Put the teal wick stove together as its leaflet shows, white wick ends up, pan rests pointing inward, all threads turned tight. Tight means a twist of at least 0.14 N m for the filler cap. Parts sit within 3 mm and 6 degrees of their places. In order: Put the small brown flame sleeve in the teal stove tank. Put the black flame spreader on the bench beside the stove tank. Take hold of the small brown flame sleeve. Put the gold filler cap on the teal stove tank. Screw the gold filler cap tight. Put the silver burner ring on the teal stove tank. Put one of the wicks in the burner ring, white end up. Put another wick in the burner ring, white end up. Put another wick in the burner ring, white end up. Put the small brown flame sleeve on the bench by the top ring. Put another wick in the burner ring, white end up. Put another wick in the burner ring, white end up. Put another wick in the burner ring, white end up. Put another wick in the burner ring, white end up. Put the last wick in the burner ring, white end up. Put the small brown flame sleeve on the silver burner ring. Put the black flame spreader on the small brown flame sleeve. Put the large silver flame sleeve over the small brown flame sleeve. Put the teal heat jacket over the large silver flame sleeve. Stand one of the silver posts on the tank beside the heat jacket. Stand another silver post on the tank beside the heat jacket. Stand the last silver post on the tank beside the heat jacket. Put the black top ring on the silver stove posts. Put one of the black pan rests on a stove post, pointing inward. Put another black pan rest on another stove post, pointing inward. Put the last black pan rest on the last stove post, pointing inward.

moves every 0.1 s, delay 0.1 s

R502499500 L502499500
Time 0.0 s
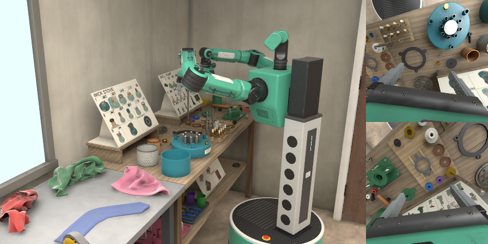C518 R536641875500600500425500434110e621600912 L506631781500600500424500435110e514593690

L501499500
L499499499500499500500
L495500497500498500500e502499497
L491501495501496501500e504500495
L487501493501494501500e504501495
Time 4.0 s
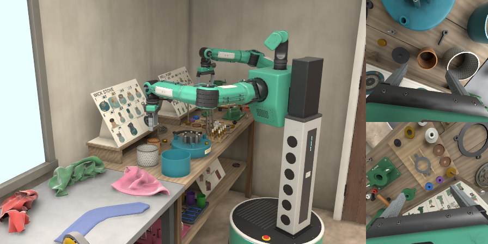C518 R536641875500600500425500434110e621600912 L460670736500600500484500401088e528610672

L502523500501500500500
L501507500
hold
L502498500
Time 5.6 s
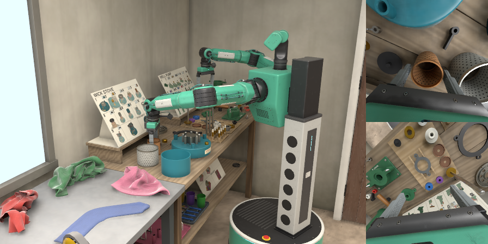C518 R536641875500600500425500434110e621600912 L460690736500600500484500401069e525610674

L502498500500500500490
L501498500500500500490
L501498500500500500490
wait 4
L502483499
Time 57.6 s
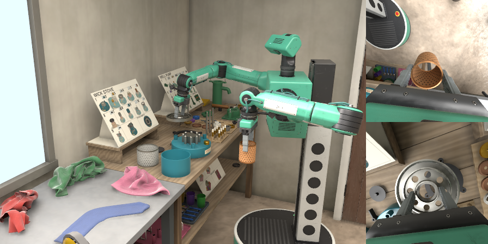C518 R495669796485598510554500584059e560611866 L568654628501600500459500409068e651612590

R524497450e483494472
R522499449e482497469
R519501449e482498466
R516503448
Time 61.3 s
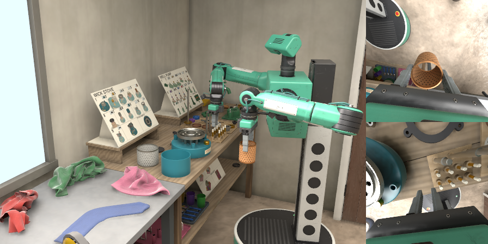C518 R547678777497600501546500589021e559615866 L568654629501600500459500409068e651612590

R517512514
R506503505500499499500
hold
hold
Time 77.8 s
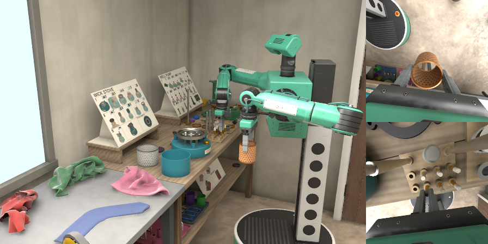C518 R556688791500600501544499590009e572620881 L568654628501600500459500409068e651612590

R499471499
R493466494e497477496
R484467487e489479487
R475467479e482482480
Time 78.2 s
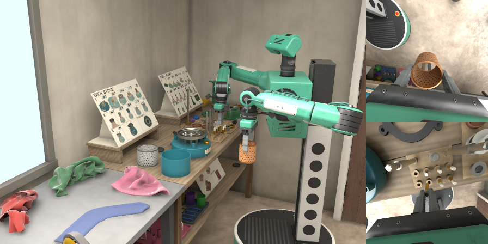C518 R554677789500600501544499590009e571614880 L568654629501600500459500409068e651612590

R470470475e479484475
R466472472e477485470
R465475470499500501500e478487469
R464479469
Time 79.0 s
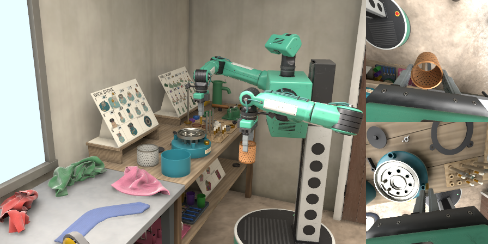C518 R523657763500600501544499590009e553603853 L568654628501600500459500409068e651611590

R461500468
R462506469499500501500
R466511472
R476515481
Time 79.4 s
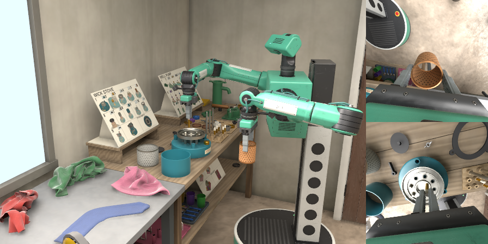C518 R506658748501600500544500590009e546604835 L568654628501600500459500409068e651611590

R486516490
R494510497
R500503500
hold
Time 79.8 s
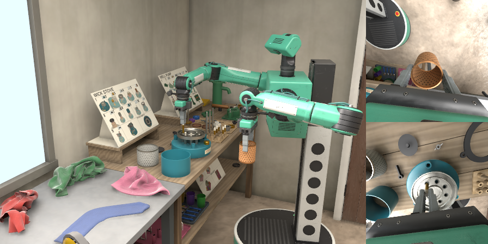C518 R500663744500600500544500590009e543608827 L568654629501600500459500409068e651611590

hold
R500501501
R500502500
R501504500
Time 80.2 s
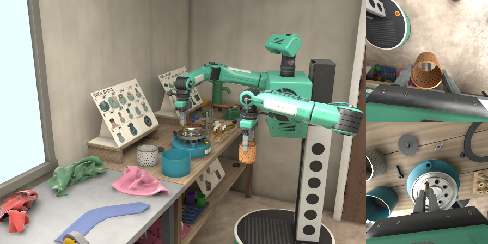C518 R500664744500600500544500590009e543608827 L568654628501600500459500409068e651611590

R502507501
R502511501
R501515501
R501517501
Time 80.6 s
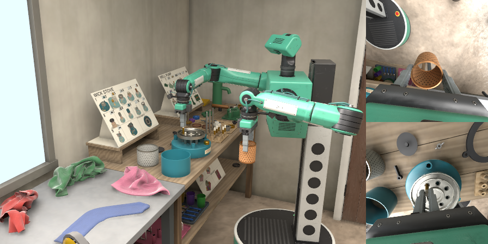C518 R500668744500600500544500590009e543610827 L568654628501600500459500409068e651611590

R501517501
R501514501
R501509501
R501504501
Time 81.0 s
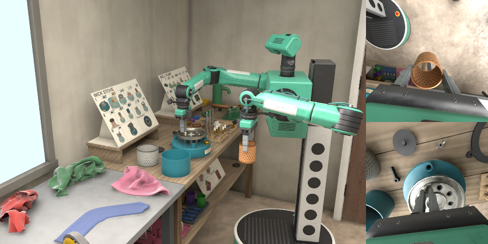C518 R500675744500600500544500590009e542614827 L568654628501600500459500409068e651611590

hold
hold
R501500501500500500510
R501500501500500500509
hold
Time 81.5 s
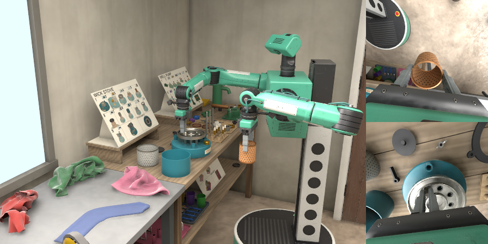C518 R500676744500600500544500590017e542614827 L568654628501600500459500409068e651611590

hold
R502494501
R504484502
R511480506
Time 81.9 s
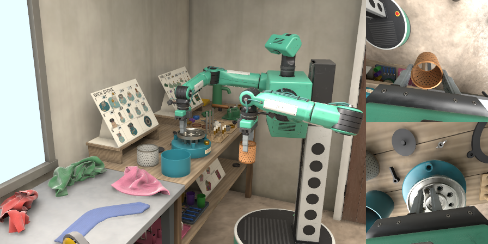C518 R500675744500600500544500590018e542614827 L568654628501600500459500409068e651611590

R523483512
R534489518
R541494525
R544498530
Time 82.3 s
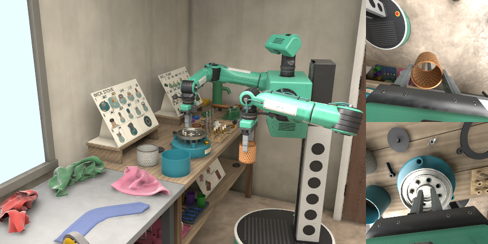C518 R509669748499600500544500590018e545610835 L568654628501600500459500409068e651611590

R542501533
R540504536500500500503
R538506538e520500537
R535509540501500499500e523500540
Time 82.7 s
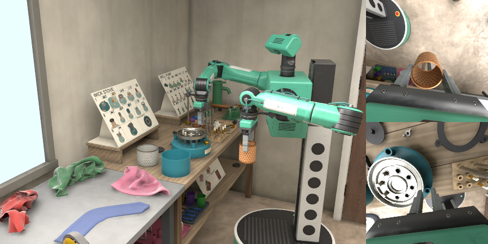C518 R527669762499600499544501590021e552609852 L568654628501600500459500409068e651611590

R532512542
R529515544
R525518544
R521520540
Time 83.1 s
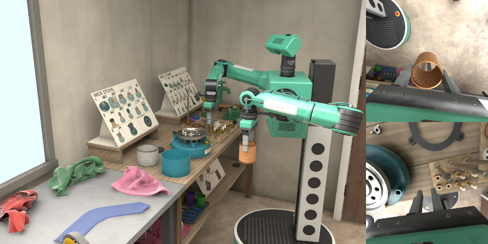C518 R540674780499600500544500590021e563611870 L568654628501600500459500409068e651612590

R516522534
R510517523
R505509510
R501501502
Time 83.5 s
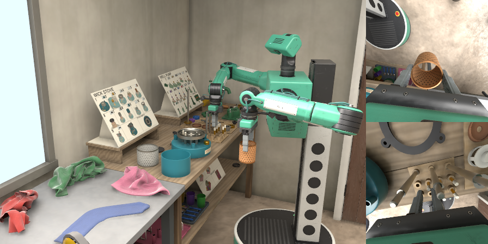C518 R547683795499600500544500590021e574617883 L568654629501600500459500409068e651612590

hold
hold
hold
R501508501
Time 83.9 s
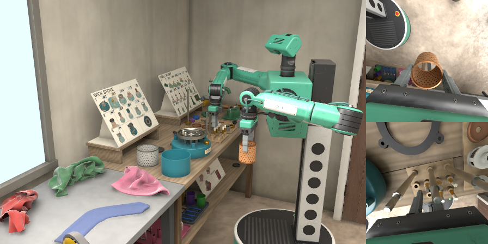C518 R547684795500600500544500590021e574617883 L568654628501600500459500409068e651612590

R502516501e498506498
R502512500
R501503500
hold
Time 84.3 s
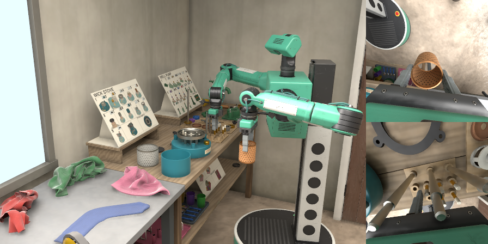C518 R547688795500600500544500590021e574618882 L568654629501600500459500409068e651612590

R501499501500500500479
hold
hold
hold
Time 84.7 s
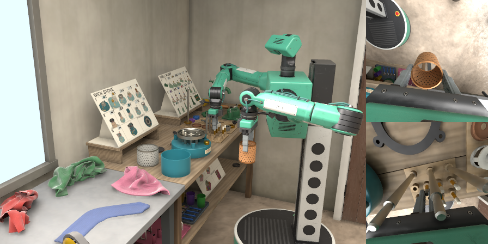C518 R547688795500600500544500590009e574618882 L568654628501600500459500409068e651612590

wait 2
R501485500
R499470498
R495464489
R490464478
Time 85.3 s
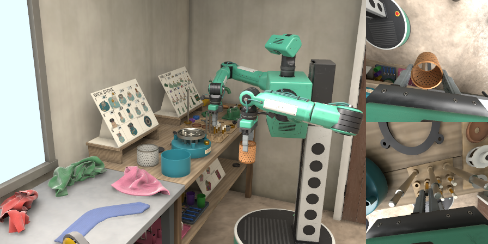C518 R546680794500600500544500590009e574615882 L568654629501600500459500409068e651612590

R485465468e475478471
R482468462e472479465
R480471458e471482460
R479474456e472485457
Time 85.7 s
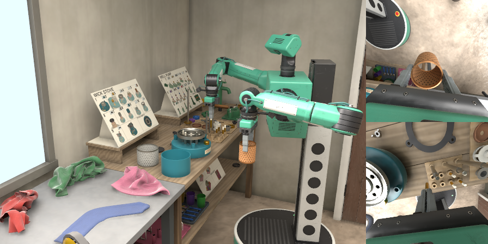C518 R539665779500600501544499590000e564606871 L568654628501600500459500409068e651611590

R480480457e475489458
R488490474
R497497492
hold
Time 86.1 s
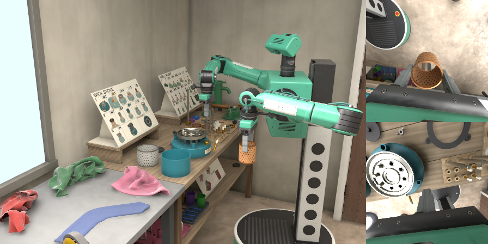C518 R532659764500600501544499590000e554601855 L568654628501600500459500409068e651611590

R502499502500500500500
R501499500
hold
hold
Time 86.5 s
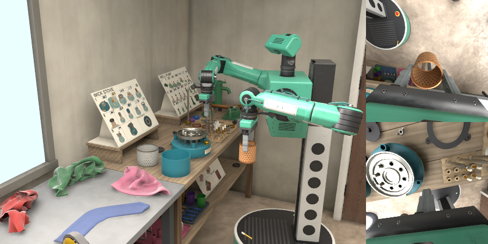C518 R532659765500600501544499590000e554601854 L568654628501600500459500409068e651611590

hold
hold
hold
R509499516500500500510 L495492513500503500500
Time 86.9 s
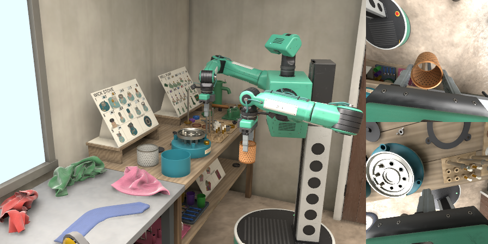C518 R532659765500600501544499590000e554601854 L568654628501600500459500409068e651611590

R518498533500500500507 L487486528500505500500
R522497543 L482485540500507500500
R524497545499500500500 L479487547500509500500
R524497544499500500505 L478490549500510500500
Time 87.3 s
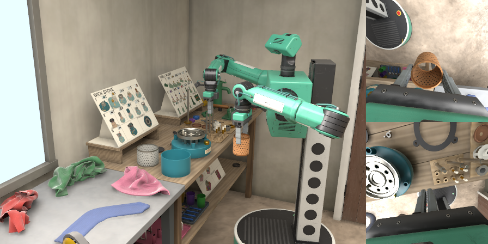C518 R540658779500600501544499590004e561602866 L562649641501600499451500413068e637613586

R524497544500500500506 L478493548500510500500
R525497545 L479494549500510500500
R526497546500500500503e545504536 L479494551500509500500
R525497546e548505534 L480495551500509501500e414520528
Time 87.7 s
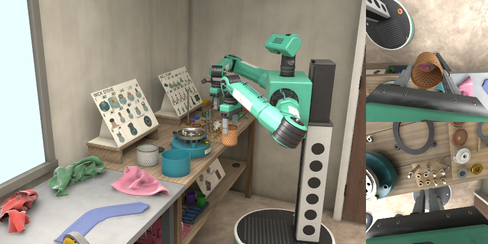C518 R550657798499600500544500590013e578605884 L552646662501600499439500421068e599622586

R525497545500500499503e549508531 L480496551501510501500e425510533
R525497545 L481496551501510500500e436498535
R524497545501500500503 L481497551500510500500e444485536
R525497545 L482498551500510501500
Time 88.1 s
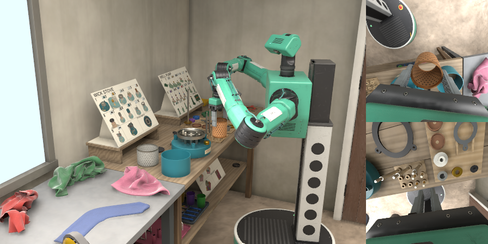C518 R560656818500600500544500590019e600608898 L542645685501600499428501431068e566626600

R525497544500500500500 L482500551500510501500e460473536
R523497541 L482502551501510500500e467465536
R520496536 L483500550501509501500e467477541
R512498521 L483502550501510501500e468484543
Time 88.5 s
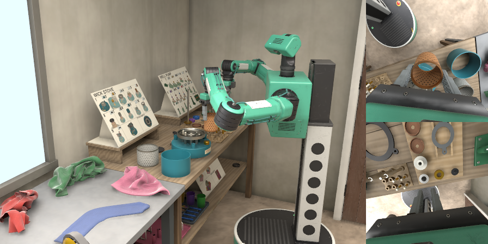C518 R570655836499600499544501590019e626615906 L534645707501600499418500442068e547615617

R504500506500500499503 L483504550501510500500e471486546
L483504550501510500500e473491547
L484506550501510500500e475498549
L485506550501510501500e478501549
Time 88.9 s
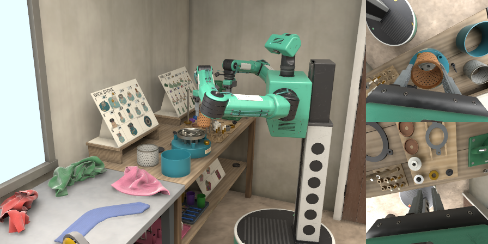C518 R571655840500600499544501590022e633616907 L526647730501600498410500455068e533609637

L486507551501509501500e481502549
L486509551501509500500e484503550
L486511550501510500500
L486512550501510501500
